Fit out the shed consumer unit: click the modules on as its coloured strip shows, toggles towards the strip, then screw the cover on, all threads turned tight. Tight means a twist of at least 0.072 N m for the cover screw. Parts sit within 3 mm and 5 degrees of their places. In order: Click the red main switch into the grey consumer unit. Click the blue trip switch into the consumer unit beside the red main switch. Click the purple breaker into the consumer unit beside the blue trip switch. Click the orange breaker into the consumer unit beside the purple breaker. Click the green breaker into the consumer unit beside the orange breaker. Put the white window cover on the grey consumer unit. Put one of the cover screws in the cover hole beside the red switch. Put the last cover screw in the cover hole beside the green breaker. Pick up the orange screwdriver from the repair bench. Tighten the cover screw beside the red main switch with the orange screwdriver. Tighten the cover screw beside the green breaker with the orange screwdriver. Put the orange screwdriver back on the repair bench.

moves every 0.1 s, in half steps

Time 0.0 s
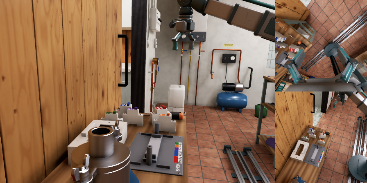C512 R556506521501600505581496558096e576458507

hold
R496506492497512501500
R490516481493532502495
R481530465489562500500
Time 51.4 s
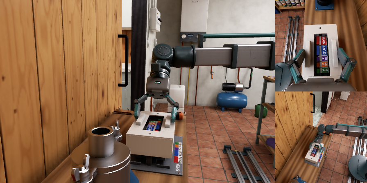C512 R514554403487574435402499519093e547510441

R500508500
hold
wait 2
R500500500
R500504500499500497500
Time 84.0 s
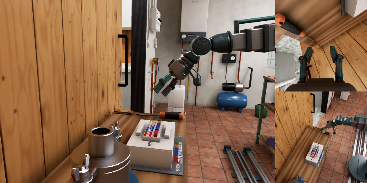C512 R526546469437577508449467420055e587498461

R523514559583442541500
R520532545573458552500
R522546527555476560500
R528552510538488565500
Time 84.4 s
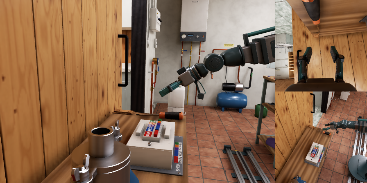C512 R530550477417553516479496402058e600512464

R539554497523496566500
R551558493517500564500
R554558492513502558500
R547554494510502544500
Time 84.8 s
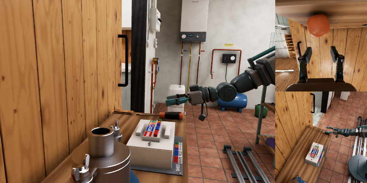C512 R537560476404519518481500402058e612535462

R532542494506502530500
R518526498
hold
hold
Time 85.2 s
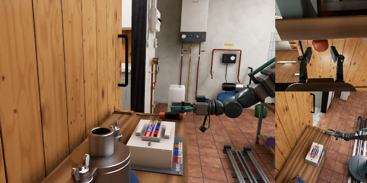C512 R541565476402505520480500402058e615546461

hold
hold
R498514499
R498528499500500500496
R498540499
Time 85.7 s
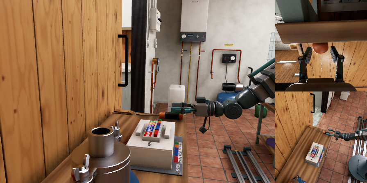C512 R541567476402506520480500402058e615547461

R500544500500500500492
R500540500
R500534500
R500522500
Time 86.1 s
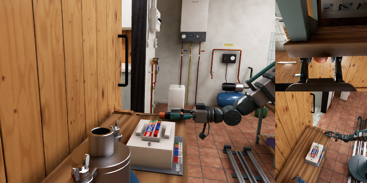C512 R541573476402505520480500402050e614553461

hold
hold
R500502500500500500460
R500500500500500500460
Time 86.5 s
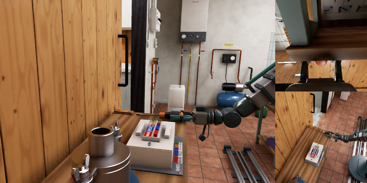C512 R541575476402505520480500402049e614555461

R500500500500500500460
R500500500500500500460
hold
hold
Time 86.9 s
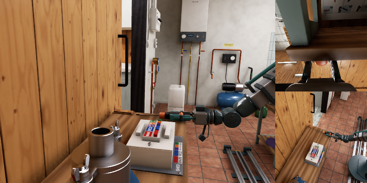C512 R541575476402505520480500402032e614555461

hold
hold
R500478500
R497452501499500497500
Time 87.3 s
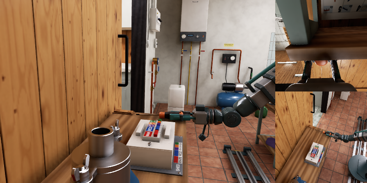C512 R541574476402506520480500402032e614554461

R489420500497500490500
R480400503496498482500
R464400506493498468500
R452410510491498459500
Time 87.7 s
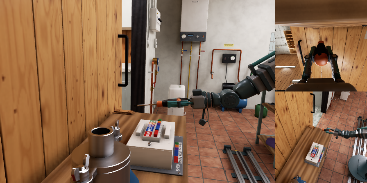C512 R537559476403518518481500402032e613538462

R447418513490500450500
R456420510491500448500
R471416504490498445500
R482412496495494443500
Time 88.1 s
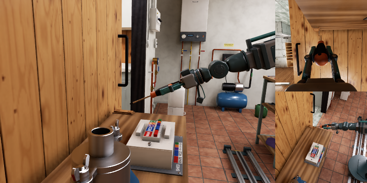C512 R529546478413546516482500402032e604515464

R484412473512478436500
R478420448531458432500
R466444418552432438500
R452468398564410446500
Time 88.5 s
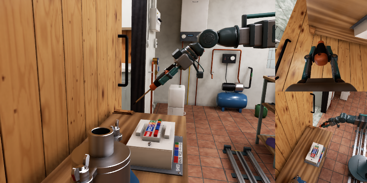C512 R526534469431572509509521403032e591492462

R444484384568394454500
R442488377568386459500
R448484373564382464500
R456480369561378467500
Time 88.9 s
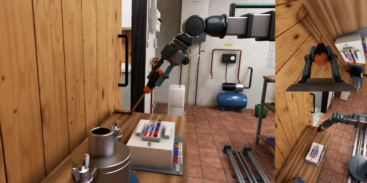C512 R517532450447585501568543440032e574484451

R461474367558374468500
R468468365554372468500
R472462365549370471500
R481456364544368471500
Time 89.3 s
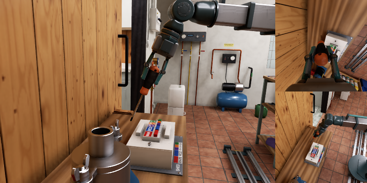C512 R512526428464593496592536513032e559476435

R487450364542366473500
R494444362537366473500
R499440361533366474500
R501444362527366473500
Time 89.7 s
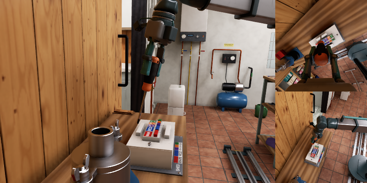C512 R511518406482598496561514578032e547466416

R498458363522368474500
R494478368518374474500
R491496390513398477500
R489508418508424484500
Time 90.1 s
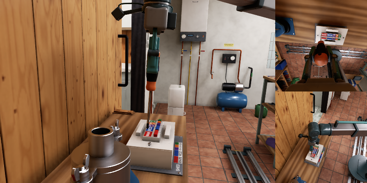C512 R511514388496600499507501600032e537461396

R494510453503456491500
hold
hold
hold
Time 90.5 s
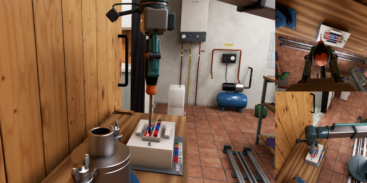C512 R510515382500600500487500599032e533462390

hold
R498514499500502500500
R498526499501504498500
R498534499501506498500
R500536500
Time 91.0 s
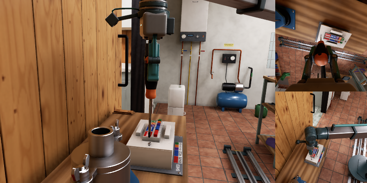C512 R510518382501600500489500599032e533464390

R500530500
R500524500500508500500
R500516500500544500500
R500510500500588500500
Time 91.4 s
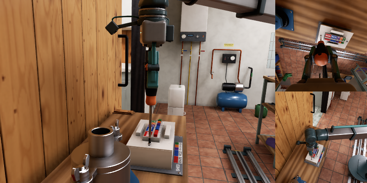C512 R510522382501600501492499600032e533467390

R498510499500624500500
R498510499500642500500
R500510500500648500500
R500510500500652500500
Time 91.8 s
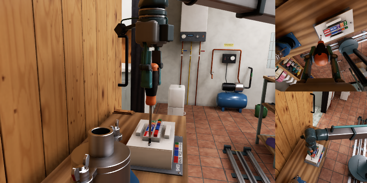C512 R510522382501600500561499579032e533467390

R500510500500652500500
R500510500500652500500
R498510499500652500500
R498510499500652500500
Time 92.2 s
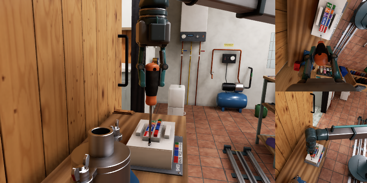C512 R510522382501600500600499508032e533467390

R498510499500652500500
R498510499500652500500
R500510500500652500500
R500510500500652500500
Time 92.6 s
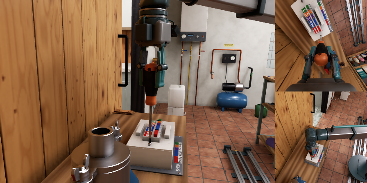C512 R510522382501600499580499440032e533467390

R500510500500652500500
R498510499500652500500
R498510499500654500500
R498510499500654500500
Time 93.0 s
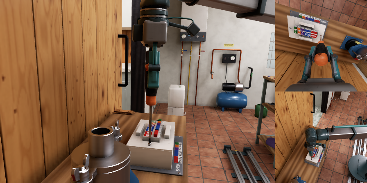C512 R510522382500600499499499400032e534467390

R498510499500652500500
R498512499500652500500
R498510499502652501500
R498510499502652501500
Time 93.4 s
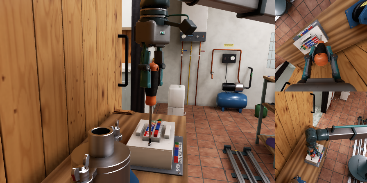C512 R510522382500600500425500434032e534467390

R498510499500652500500
R498510499500652500500
R498510499500652500500
R498510499500652500500
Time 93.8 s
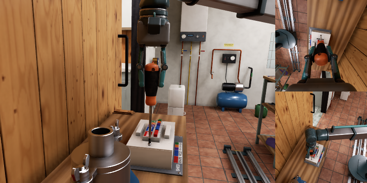C512 R510522382500600500401500510032e533467390

R498510499500652500500
R498510499500646500500
R498510499500606500500
R500510500500562500500
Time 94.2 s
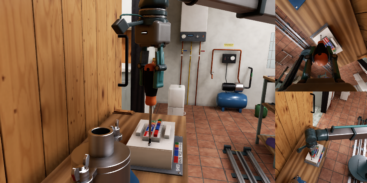C512 R510522382501600501436500577032e533468390

hold
hold
hold
hold
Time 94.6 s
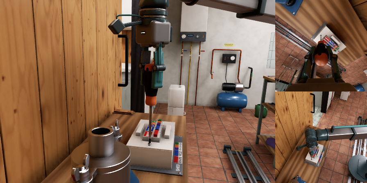C512 R510522382500600501445500584032e533468390

R498502499501502498500
R498496499501496498500
R498494499500454500500
R500492500500406500500
